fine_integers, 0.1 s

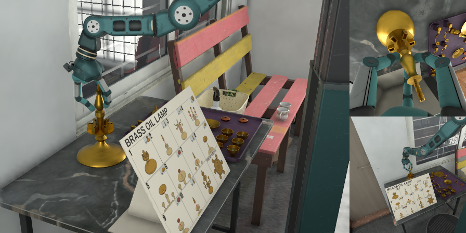R 583 17 191, -25 -15 -96, -82 -49 29, 34, tips 0 -27 153, 21 12 152, -21 12 152. Base. Camera 201 1290 718, 10 -91 -40, -99 -12 3
58310,1717,19074,25000,-14228,-2112,3418,0,-2713,15308,2144,1238,15236,-2104,1215,15214,0,0,0

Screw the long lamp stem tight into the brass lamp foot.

58435,1694,19063,27643,-7338,-1160,4110,0,-2987,15210,2469,1494,15238,-2504,1415,15214,1,0,-2
